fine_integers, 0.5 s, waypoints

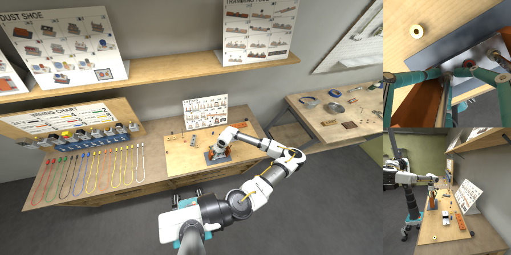R 378 -279 59, 0 11 -99, -87 -49 -5, 23, tips 0 -17 199, 15 10 199, -16 10 199. Base. Camera 49 -25 1084, 53 -11 -84, -21 -98 0
37845,-27943,5863,-26342,15397,853,2307,0,-1742,19911,1513,954,19917,-1580,960,19930,0,0,0

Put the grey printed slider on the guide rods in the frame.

37878,-27966,17235,-26342,15395,847,2706,0,-2002,19955,1648,1018,19972,-1664,993,19931,-19,20,-3
